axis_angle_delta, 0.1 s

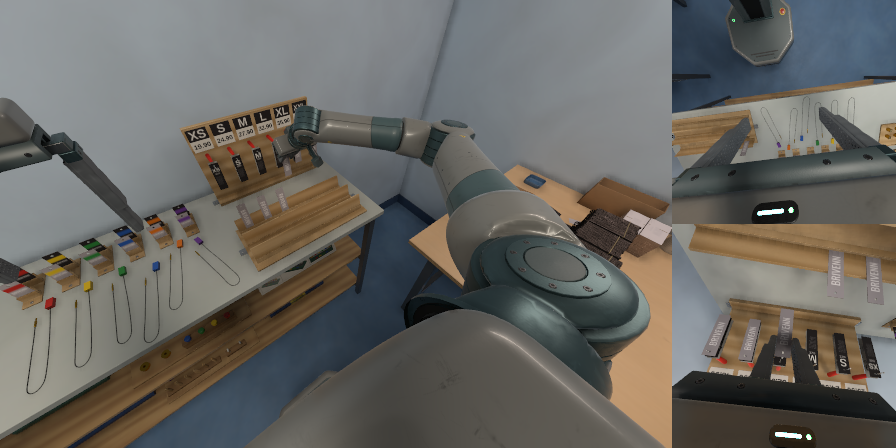R 788 -323 178, 71 0 -71, 1 100 0, 27. L 473 131 373, 0 0 -100, 0 100 0, 128. Base. Camera 119 -47 620, 53 -39 -75, -60 -80 0

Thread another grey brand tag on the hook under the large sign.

right position: 0.6 -0.1 0.1; gripper: 2.4
left position: 0.0 0.0 0.0; rotation: -0.99 0.07 -0.10 0.1
base: 0.0 0.0 0.0
